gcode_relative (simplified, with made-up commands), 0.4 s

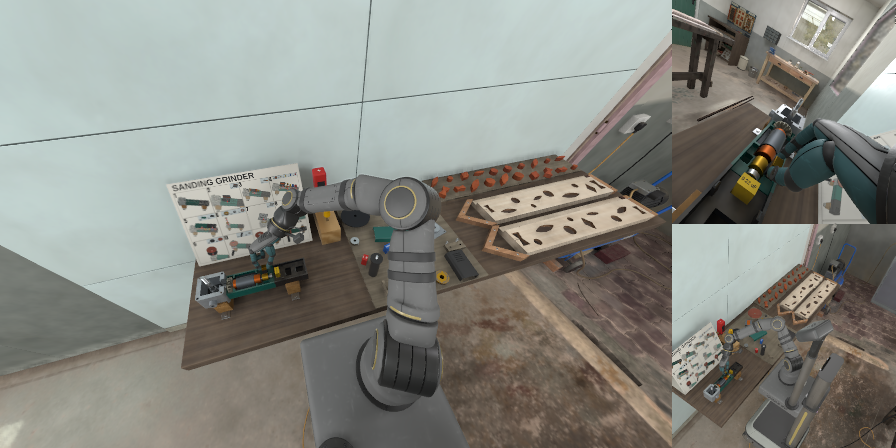R 390 253 98, -30 14 -94, -1 99 15, 3, tips 14 28 104, 14 50 106, 6 38 53. Base. Camera 14 138 676, 63 -17 -76, -27 -96 0

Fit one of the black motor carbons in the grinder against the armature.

G91 G1 X0.3 Y3.5 Z-6.0 A-4.2 B2.2 C-0.5 S0.5
M100 (thumb) -0.3 -1.5 0.3
